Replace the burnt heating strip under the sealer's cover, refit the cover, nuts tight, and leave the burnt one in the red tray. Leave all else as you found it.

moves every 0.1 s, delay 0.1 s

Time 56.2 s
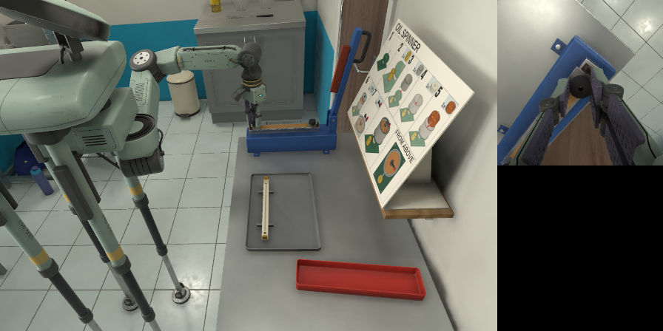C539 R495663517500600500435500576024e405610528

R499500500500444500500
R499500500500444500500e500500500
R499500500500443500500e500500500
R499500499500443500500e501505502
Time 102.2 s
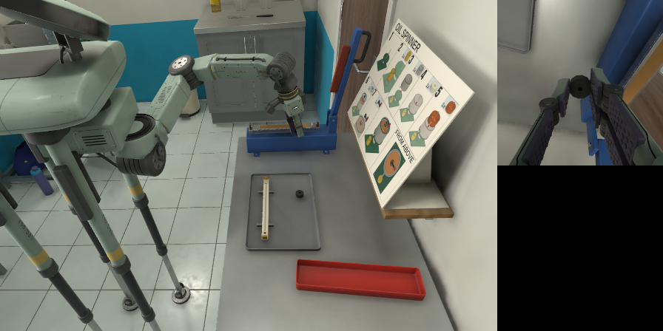C539 R531660491522597509477496597024e438616527

R499510476503519502500
R499510477503519501500
R499511476502518501500
R499512475502518503500e512503497
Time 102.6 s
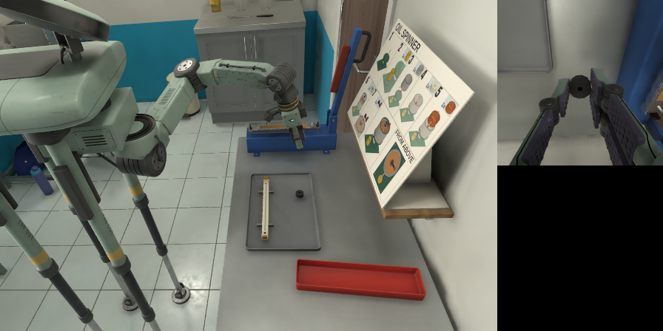C539 R531664481523597507505492600024e442619526

R499512475501517504500e515502495
R498513473500517507500
R498515473499516510500
R498516474499515511500
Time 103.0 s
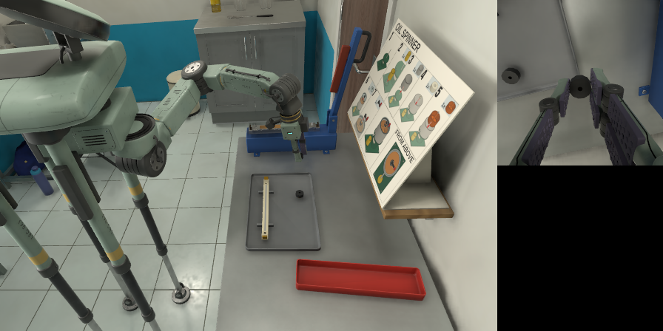C539 R529670470516599503531492595024e448621524

R498515476499514510500
R498514482499512508500
R499514488499510507500e514505493
R500516491e508504496
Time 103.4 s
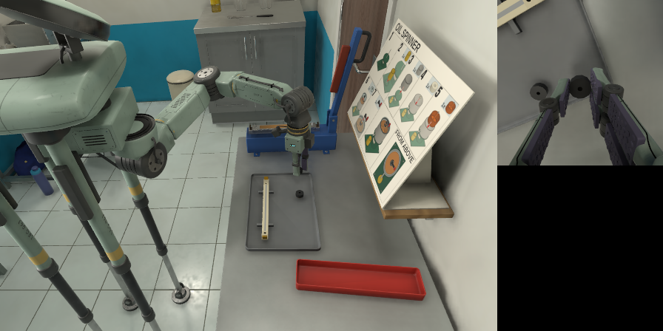C539 R528676461502600500549498587024e458624520

R500519493
R500518496
R500516499500500500512
R500509499
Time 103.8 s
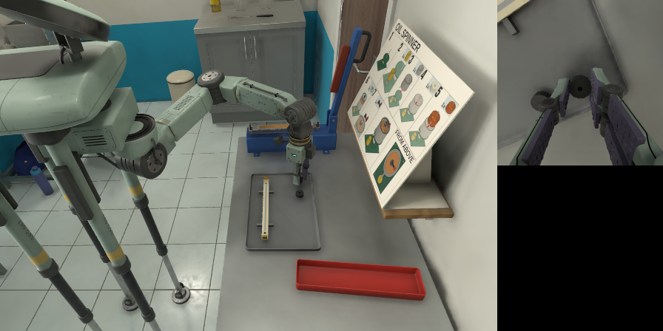C539 R529684458500600500552500585024e461627518

hold
hold
hold
hold
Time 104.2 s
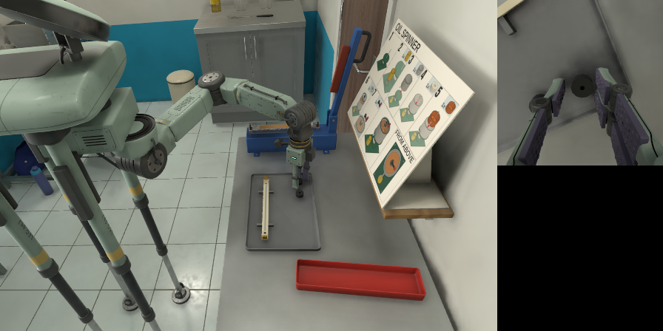C539 R528686458500600500552500585036e461629519

hold
hold
R500492501
R500483501500501500508
R499477504500502499500
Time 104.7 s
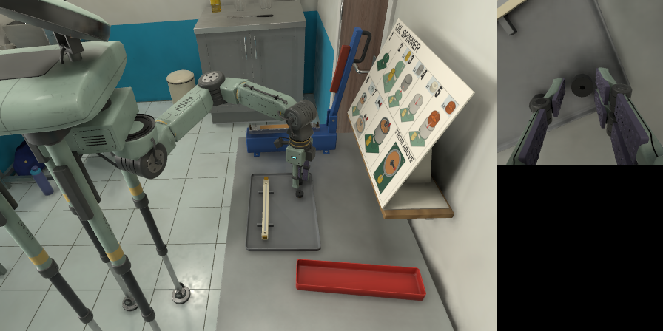C539 R529684458500600500552500585036e461628519

R498477508501504499500
R498483510502510497500e491489503
R498488511504515496500
R498491512504518495500
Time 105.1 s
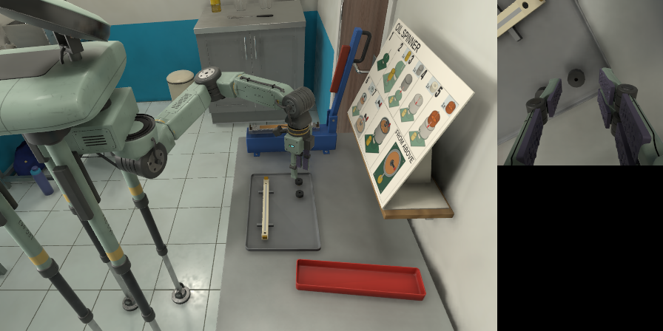C539 R528675461503600501558497581044e459624519

R498492514504518495500
R498493516504518495500
R497493516505519494500
R497493516505519494500e479498509
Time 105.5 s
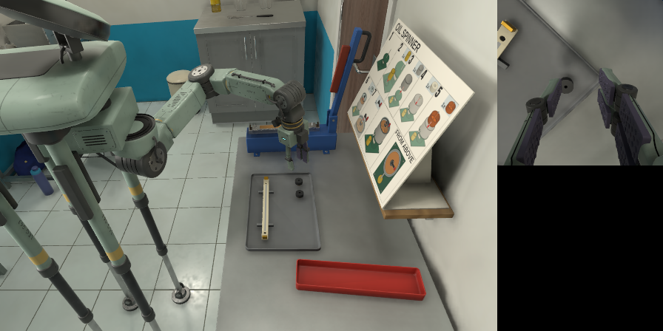C539 R527671468513599506579486559044e451624524

R497493516504518495500
R498493517504518495500
R498494517504519496500
R497495515505518498500
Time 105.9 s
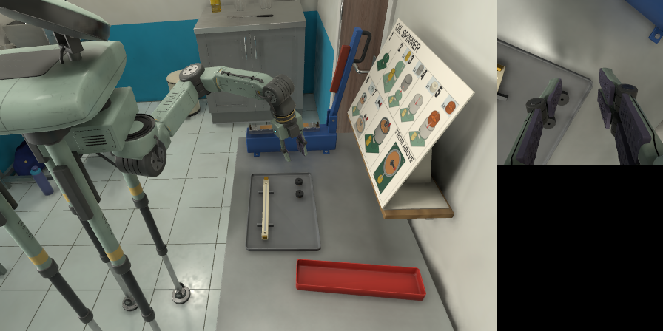C539 R526669474522597507590477538044e444624527

R497496512505518501500
R498496512505519502500
R498496512505519502500e493497501
R497496512506519502500
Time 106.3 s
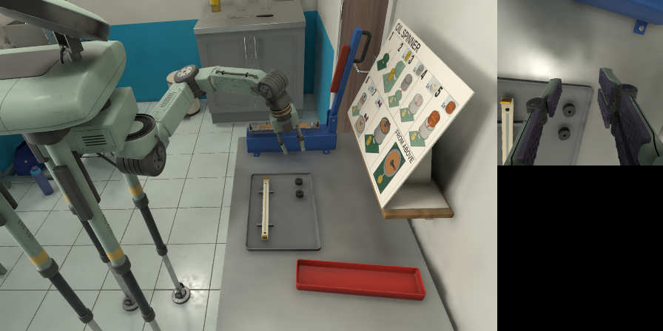C539 R525667480524597507596475510044e440626529

R497496512506519502500
R498496513505518502500
R498497513505518502500
R498497513506519503500
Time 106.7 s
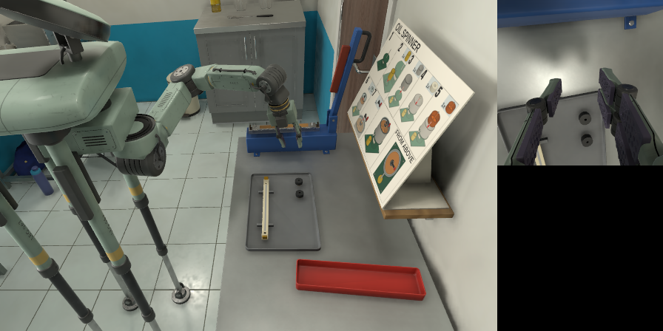C539 R524665485524597508596478481044e436625529

R498497513506519503500e494497501
R497497512506519502500e492495501
R497497512505518502500
R498497512505518502500
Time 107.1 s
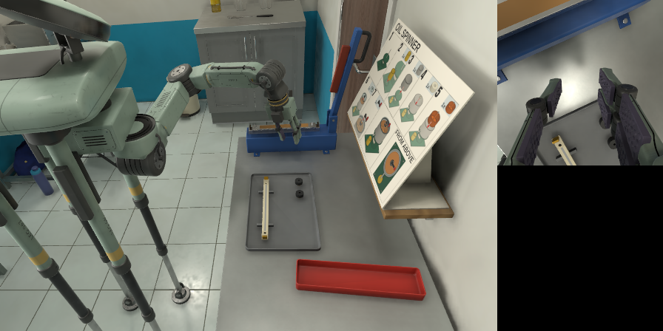C539 R524664491523597510587484453044e434625530

R498497512505519502500
R497497512506519502500
R497497513506519502500
R498497514505519501500e490501502
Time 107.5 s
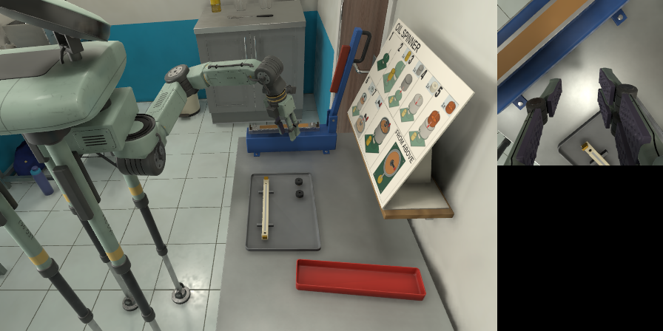C539 R523662496524597511571491430044e431626531

R497497516503519500500e486504503
R497496517502519499500e486506503
R497497518502519499500
R497498517502520499500
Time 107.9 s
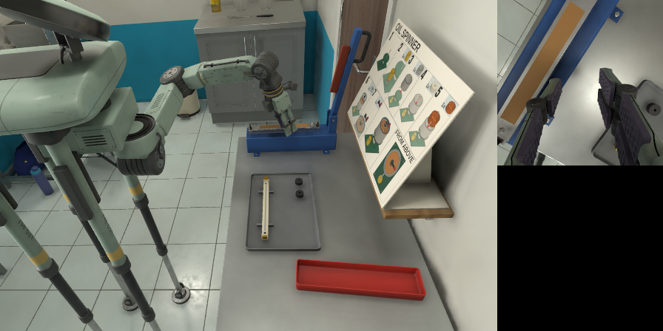C539 R522661503526596509548495412044e426627532

R497498516502520499500
R497498516502519499500
R497500516502519499500
R498502512502518499500e492506501
